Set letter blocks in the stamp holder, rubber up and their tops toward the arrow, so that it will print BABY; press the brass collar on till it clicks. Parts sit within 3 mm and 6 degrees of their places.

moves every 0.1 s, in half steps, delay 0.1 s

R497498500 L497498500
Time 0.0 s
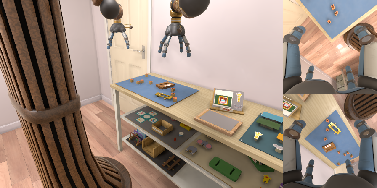C524 R549546526500600500425500566195t500390679i609500679m500609679r391500679e542480421 L448546609500600500575500434195t500610679i610500679m500390679r390500679e451481504

Li503500499r497500499
L496500499i513500495r487500495
Li523500489r477500489
Li525500486r471500483
Li523500484r477500484
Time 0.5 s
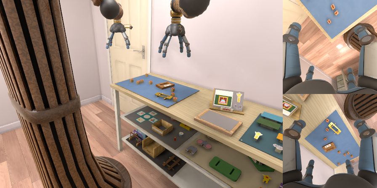C524 R549546526500600500425500566195t500390679i609500679m500609679r391500679e542480421 L448546609500600500575500434195t500610679i630500670m500390679r369500669e451482504

R496498499 Li515500488r485500489
Li510500492r492500494
hold
Lt500499500m500501500
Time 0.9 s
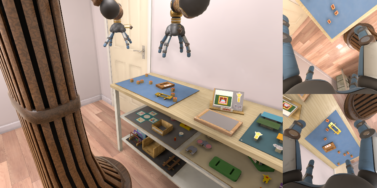C524 R549546526500600500425500566195t500390679i609500679m500609679r391500679e542480421 L448546609500600500575500434195t500610679i645500658m500390679r354500658e451482504

R500498497 L494502500t500494500m500506500
R504498493 L490510499t500489500m500512500
R521498479 L480528494500496500500t500488500m500512500
R541498459 L466548492500494500500t500491500m500511500
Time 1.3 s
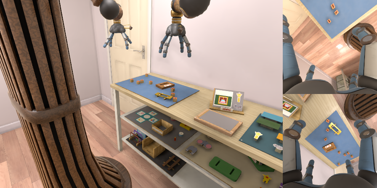C524 R551546523500600500425500566195t500390679i609500679m500609679r391500679e542480419 L446549609499600500575500434179t500599679i646500657m500401679r355500659e449483504

R559496443 L453566487501494499500t500494500m500511500
R571496432 L445576484501492499500t500495500m500511500
R576498426 L441578483499492499500t500495500m500511500
R578500428e514480452 L439578484499492499500t500493500m500511500
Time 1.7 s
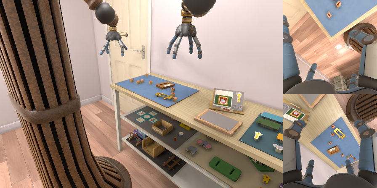C524 R567546509500600500425500566195t500390679i609500679m500609679r391500679e543479407 L435565605500600500579500439158t500592679i646500657m500414679r356500659e442490502

R572498436 L441580486500492500500t500492500m500511500
R562498443 L441580486500494500500t500492500m500511500
R544498459 L442580484501494499500t500492500m500512500
R524496476 L441580483501492499500t500492500m500512500
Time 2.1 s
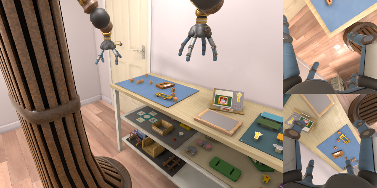C524 R580546498499600500425499566195t500390679i609500679m500609679r391500679e545476400 L424581603500600500582500443139t500583679i646500657m500425679r356500659e436494501

R508496489 L442576484500492500500t500492500m500512500
L451568487500494500500t500492500m500512500
L463550492500494500500t500492500m500512500
L480528494t500490500m500512500
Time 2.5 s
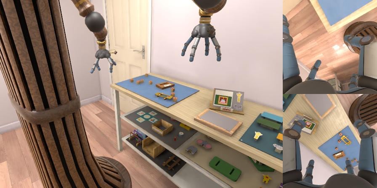C524 R582546496500600500425500566195t500390679i609500679m500609679r391500679e545475398 L412598599500600500585500448112t500572679i646500657m500441679r356500659e428499501

L492512497t500489500m500513500
Lt500488500m500513500
R496498499 Lt500488500m500513500
Lt500487500m500513500
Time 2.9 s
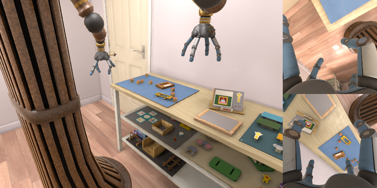C524 R583546496500600500425500566195t500390679i609500679m500609679r391500679e545475398 L412600599500600500585500448083t500558679i646500657m500456679r356500659e428500501

Lt500487500m500513500
Lt500487500m500506500
L496500499t500487499m500505499
R494496500 L494500500t500487499
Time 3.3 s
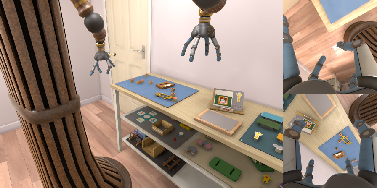C524 R582546496500600500425500566195t500390679i609500679m500609679r391500679e545475398 L412600599500600500585500448058t500544679i646500657m500466679r356500659e428500501

Lt500498499i499500501m500506498r499500499
R494496500 Lt500493496i495500504m500516493r501500501
Lt500497500i500500499m500500501r498500498
Lt500498501i501500499m500496502r498500498
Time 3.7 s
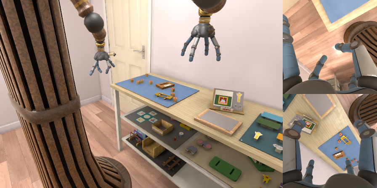C524 R582545496500600500425500566195t500390679i609500679m500609679r391500679e545475398 L411600599500600500585500448037t500533676i643500660m500477675r356500660e428500501

Lt500500503
Lt500499500m500501499 B504500492
Lt500491496i495500505m500514493r501500501 B513501478
Lt500499500i500500501m500499500r496500497 B522502462
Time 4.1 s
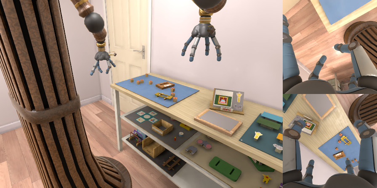C524 R584545492500600500427500569195t500390679i609500679m500609679r391500679e545475395 L417599600500600500584500445039t500531678i646500658m500473677r357500660e431500502

L503500503500500500500 B530502450
Li502500498r497500497 B536501440
L500500500t500501501 B540501434
B540502432
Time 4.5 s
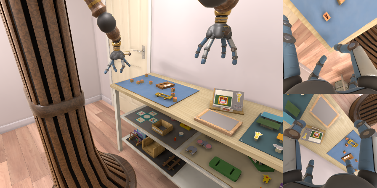C524 R602546471500600500441500580195t500390679i609500679m500609679r391500679e546475383 L456600607500600500573499432043t500532679i644500659m500469678r356500660e451500507

Li503500497r497500497 B537502435
Li503500497 B532501443
B526501454
B518501468
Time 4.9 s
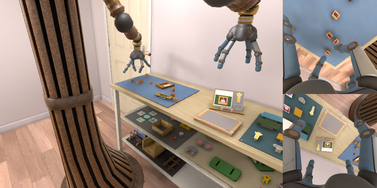C524 R613546449500600500454500589195t500390679i609500679m500609679r391500679e543475371 L490600607500600500561500421043t500532679i644500660m500469678r357500661e468500508

B508500484
hold
hold
hold
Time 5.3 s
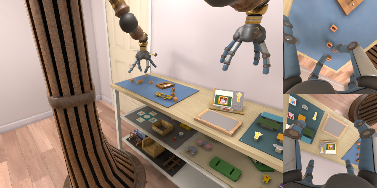C524 R614546442500600500458500591195t500390679i609500679m500609679r391500679e541475366 L499599605500600500558500418043t500532679i643500660m500469678r357500660e475500508

hold
hold
hold
hold
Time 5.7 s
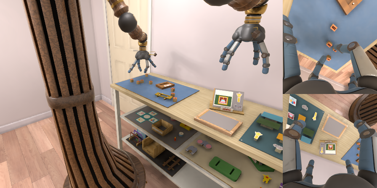C524 R615546442500600500458500591195t500390679i609500679m500609679r391500679e542475367 L499600605500600500558500418043t500532679i643500660m500469678r357500660e475500508

hold
hold
R496498500 L496502500
R497510501e506512507 L497512501e502512505
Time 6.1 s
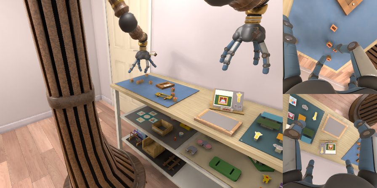C524 R614545442500600500458500591195t500390679i609500679m500609679r391500679e542475367 L499600605500600500558500418043t500532679i643500660m500469678r357500660e475500508

R497528501e507528505 L499528502e503530503
R497542501e505540504 L497542501e501542503
R499548502e502544505 L498548499e500542504
R497546501e502542507 L498548499e500542504
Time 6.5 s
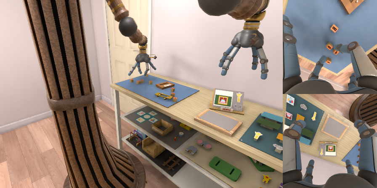C524 R615555442500600500458500591195t500390679i609500679m500609679r391500679e542483367 L499608605500600500558500418043t500532679i643500660m500469678r357500660e475508509

R496538500e505540504 L497540501e501540503
R496522500e506534500 L497526501e504538500
hold
R497498501
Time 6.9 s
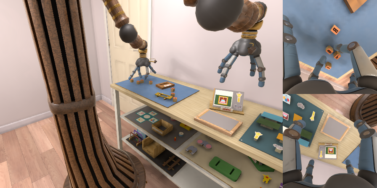C524 R614560442500600500458500591195t500390679i609500679m500609679r391500679e542490367 L499615605500600500558500418043t500532679i643500660m500469678r357500660e475515508

hold
hold
hold
L492500503
L487502506
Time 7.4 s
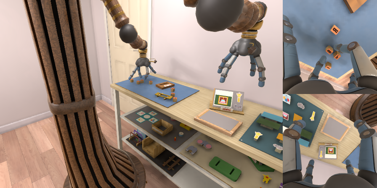C524 R614560442500600500458500591195t500390679i609500679m500609679r391500679e542490367 L499614605500600500558500418043t500532679i643500660m500469678r357500660e475515508

L484502507
L487500506
L492500503
hold
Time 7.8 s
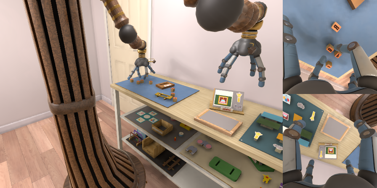C524 R614560442500600500458500591195t500390679i609500679m500609679r391500679e542490367 L497615606500600500558500418043t500532679i643500660m500469678r357500660e474516509

hold
hold
L498506499500498500500t500495500i503500497m500504501r497500497
L498514499
L497526501t500495500m500505500
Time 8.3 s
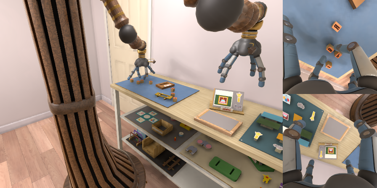C524 R615560442500600500458500591195t500390679i609500679m500609679r391500679e542490367 L497616606500600500558500419038t500528679i643500660m500471679r358500661e474516509

L497534501t500495500i503500497m500506500
L497528501502500501500t500495500m500506500
L497518501t500495500m500506500
L497508501500500500500t500495500m500506500
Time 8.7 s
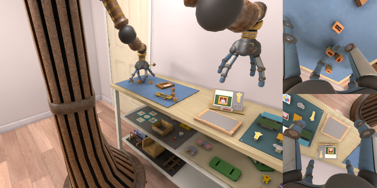C524 R614560442500600500458500591195t500390679i609500679m500609679r391500679e542490367 L497622606500600500558501419026t500522679i642500661m500477679r358500661e473516511

Lt500495500m500506500
Lt500495500m500506500
Lt500499499m500503498
L502496501500496500500t500495497i502500498m500509495r497500498
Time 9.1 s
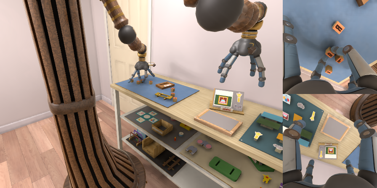C524 R614560442500600500458500591195t500390679i609500679m500609679r391500679e542490367 L497623607499600500558500419019t500519680i642500661m500481680r358500661e473517511

L507492503500488500500t500490494i499500501m500515491r501500501
L524484510500466500500t500487492i495500504m500518489r506500505
L541480516500444500500t500488493i492500506r508500506
L545490518500438500500i492500506m500518490r509500507
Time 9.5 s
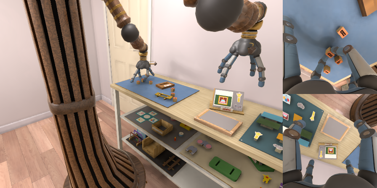C524 R614560442500600500458500591195t500390679i609500679m500609679r391500679e542490367 L502620608499600500577500436016t500518678i637500665m500482679r362500664e481512514

L539504515500446500500t500488494i492500506r508500505
L522514509502468501500i492500505r508500505
L505514504503488499500i495500503r507500505
L497510501i498500501r508500505
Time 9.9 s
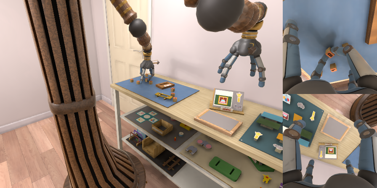C524 R615561442500600500458500591195t500390679i609500679m500609679r391500679e542490367 L508622611499600500591501459016t500518679i627500672m500482679r371500671e488508518

L496506499i496500502
Li495500503r501500500
Lr501500500
Li496500502r502500501
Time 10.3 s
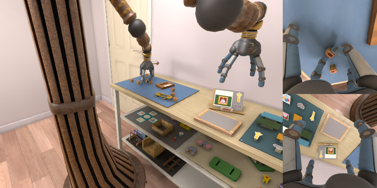C524 R614560442500600500458500591195t500390679i609500679m500609679r391500679e542490367 L508623610500600500591500459016t500518679i624500674m500482679r376500673e488508518

hold
Lt500491495i499500500m500513493r503500501
L497498501t500497499i501500499m500505498r499500500
Lt500501500i502500499m500499500r497500499
Lt500501500m500499500
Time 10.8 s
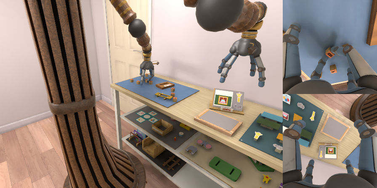C524 R614560442500600500458500591195t500390679i609500679m500609679r391500679e542490367 L508623610500600500591500459018t500519679i622500674m500481679r377500674e488508518

Lt500502499m500498499
Lt500502499m500498499
L497498501t500506500i504500498m500494500r497500497
L497490507t500511500i513500492m500489500r488500491
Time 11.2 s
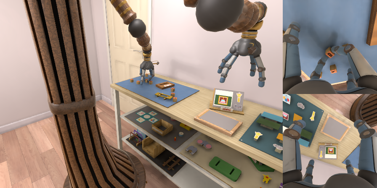C524 R615560442500600500458500591195t500390679i609500679m500609679r391500679e542490367 L508623610500600500591500459024t500522678i624500674m500478678r376500674e488508518

L498478516500498500500i515500490r486500490
L499458540500494500500t500506500i513500491r485500489
L502442567500492500500i510500492r488500491
L500450588498492499500i508500493r492500493
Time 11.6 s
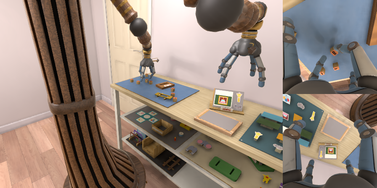C524 R614560442500600500458500591195t500390679i609500679m500609679r391500679e542490367 L508614619500600500593500462043t500531679i640500663m500469679r360500662e491505523

L500468599498492499500i505500495r495500496
L500486603500492500500
L501500601502492501500r498500499e508472611
L501514591503492499500
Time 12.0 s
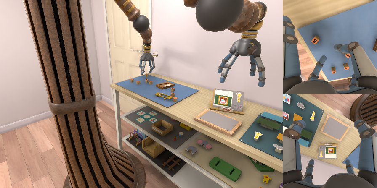C524 R615560442500600500458500591195t500390679i609500679m500609679r391500679e542490367 L509611641499600499595501468043t500532679i640500663m500469679r354500658e494500546

L502520576501492496500i505500496
L498520549i508500493
L499512523503498499500i505500496
L500506506i503500497
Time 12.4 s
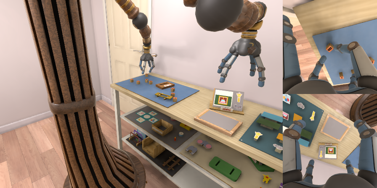C524 R614560443500600500458500591195t500390679i609500679m500609679r391500679e542490367 L509615653500600499596500472043t500532679i645500658m500469679r355500659e491498562

Lr498500498
hold
Li501500499
hold
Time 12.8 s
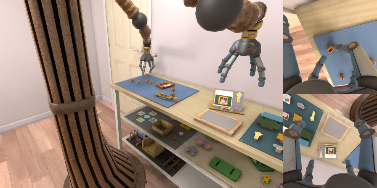C524 R614560442500600500458500591195t500390679i609500679m500609679r391500679e542490367 L509615653500600500596500472043t500532679i646500658m500469679r356500659e491498562

hold
hold
L499498497
hold
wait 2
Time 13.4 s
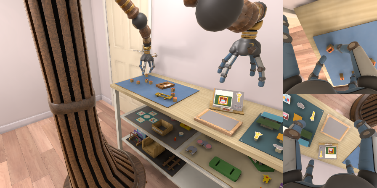C524 R614560442500600500458500591195t500390679i609500679m500609679r391500679e542490367 L510615653500600500596500472043t500532679i646500658m500469679r356500659e491498561

L496506499t500496500m500504500r498500498
L495514496500498500500
L495526496t500496500m500504500
L497532497t500496500m500505500
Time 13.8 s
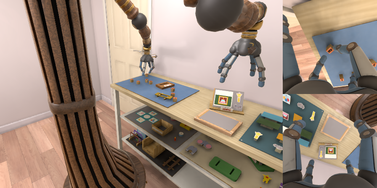C524 R614560442500600500458500591195t500390679i609500679m500609679r391500679e542490367 L509618652499600500596501473036t500528679i646500658m500472679r357500660e490499562

L497526497t500496500m500505500
L496516499501500498500t500496500m500505500
L498508499t500496500m500505500
Lt500496500m500505500
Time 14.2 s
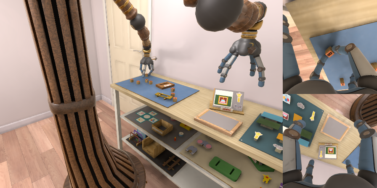C524 R614560442500600500458500591195t500390679i609500679m500609679r391500679e542490367 L509623652500600500596500473026t500523679i646500658m500477679r357500660e488499565

Lt500496500m500505500
L497498497500506500500t500499500m500502499
L501496487500522500500t500495497i497500502m500508495r499500499
L506496479500540500500t500491494i492500506m500514491r503500502
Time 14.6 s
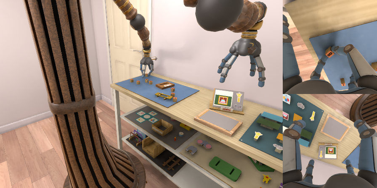C524 R614560442500600500458500591195t500390679i609500679m500609679r391500679e542490367 L509623652500600500595500469023t500522679i646500658m500479680r357500660e488499564

L513494466500560500500t500488493m500517490r507500506
L516492455500572500500i492500506r508500506e503516454
L519494447500578500500i492500506m500516492r506500504e501518449
L521494446498578499500i492500505r505500504
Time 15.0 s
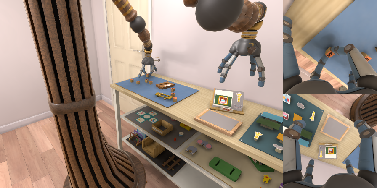C524 R614560442500600500458500591195t500390679i609500679m500609679r391500679e542490367 L513621644500600500570500429021t500521678i637500664m500480678r366500667e488503555

L519494445498578499500i492500505r507500504
L519492447500578500500i492500505r508500505
L519494447500578500500i493500504r505500503
L519496447498578499500i493500504r506500503e478520463
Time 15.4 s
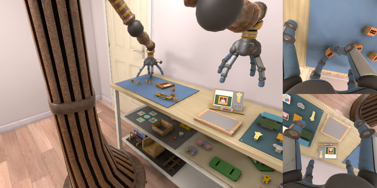C524 R614560442500600500458500591195t500390679i609500679m500609679r391500679e542490367 L518620630500600501509501400021t500521678i626500671m500480678r374500673e483511539

L520496448498578499500i493500504e478518468
L520494448498578499500e473520470
L519494447498578499500i495500503r504500502e470520473
L518494449498578499500i495500503r504500502
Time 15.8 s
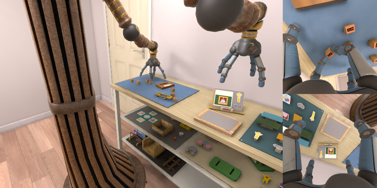C524 R615561442500600500458500591195t500390679i609500679m500609679r391500679e542490367 L523619620500600501457500410021t500521678i620500675m500480678r379500675e478515533

L518494449498578499500
L519494447498578499500
L520494448498578499500r502500501
L520494448498578499500e474512490
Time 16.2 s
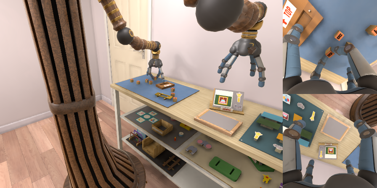C524 R614560442500600500458500591195t500390679i609500679m500609679r391500679e542490367 L528617607500600500410500457021t500521678i616500677m500480678r382500676e466521527

L520494448498576499500e477510489
L520494448498576499500e477510493
L518494449498578499500e477508498
L518494449498578499500e480506496
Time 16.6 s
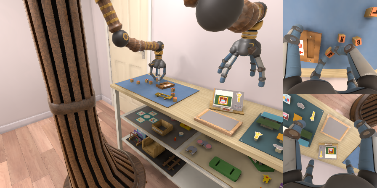C524 R615560442500600500458500591195t500390679i609500679m500609679r391500679e542490367 L533616595500600500401500516021t500521678i616500677m500480678r383500677e459524525

L518494449498578499500e484506498
L520492450498578499500e486504497
L518492455498574499500e492502499
L514494460498568499500e494502500
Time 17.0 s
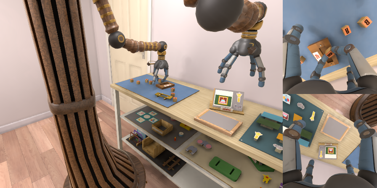C524 R614560442500600500458500591195t500390679i609500679m500609679r391500679e542490367 L538615584500600500427500569021t500521678i616500677m500480678r383500677e454525524

L508496475498548499500e498500499
L504496489501526498500e504498500
L499498497500510500500
L498500499498502499500
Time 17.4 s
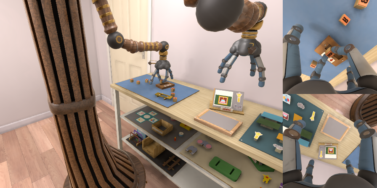C524 R615560442500600500458500591195t500390679i609500679m500609679r391500679e542490367 L539614580500600501446499584021t500521678i616500677m500480678r383500677e453526524

hold
hold
hold
L496498500500498500500
L496500499
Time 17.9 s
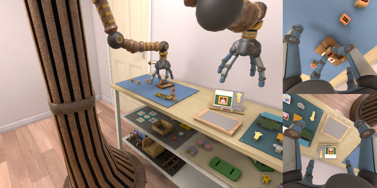C524 R615560442500600500458500591195t500390679i609500679m500609679r391500679e542490367 L539614580500600500446500584021t500521678i616500677m500480678r383500677e453526524

L496504499
L496510500
L496512500
L496514499
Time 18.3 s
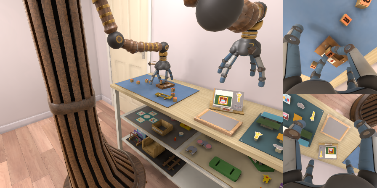C524 R614560442500600500458500591195t500390679i609500679m500609679r391500679e542490367 L539616580500600500446500584021t500521678i616500677m500480678r383500677e453526524

L496514499
L496512500
L494510500
hold
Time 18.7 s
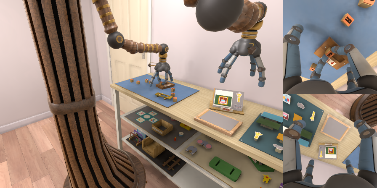C524 R615560442500600500458500591195t500390679i609500679m500609679r391500679e542490367 L539619580500600500446500584021t500521678i616500677m500480678r383500677e453526524

L496502500
hold
hold
hold
Lt500494497m500508496
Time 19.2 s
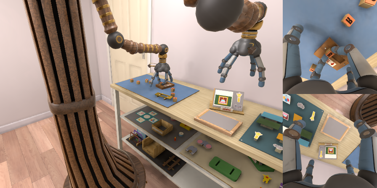C524 R615560442500600500458500591195t500390679i609500679m500609679r391500679e542490367 L539620580500600500446500584021t500521678i616500677m500480678r383500677e453526524

Lt500499500m500501500
L498498499t500501500m500499500
Lt500502500m500499500
L497498501t500502499m500498499
L497496501t500503499m500498499
